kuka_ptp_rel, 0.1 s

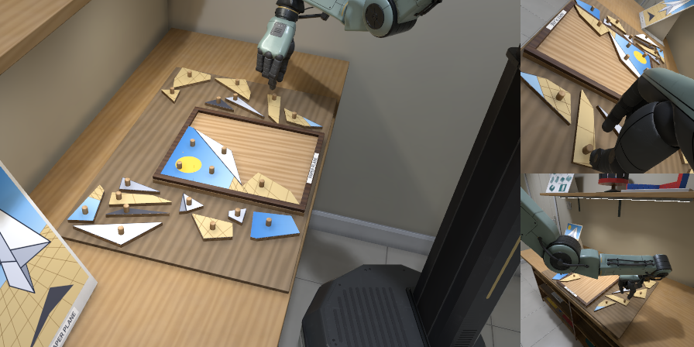R joints 59 30 57 33 -104 -116, 416 -374 81, 0 0 -100, 49 87 0, 15, tips 19 32 149, 20 80 150, 8 53 89, -14 48 80. Torso joints 789. Base. Camera 624 994 895, -11 -76 -64, -99 7 8

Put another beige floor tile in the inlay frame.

PTP_REL {A1 -0.08, A2 0.43, A3 -1.90, A4 -0.19, A5 1.28, A6 -0.75}
GRIP(11.3)
SET_thumb({thumb_x 0.0, thumb_y 4.9, thumb_z 0.0})
SET_index({index_x -0.3, index_y -3.3, index_z 0.1})
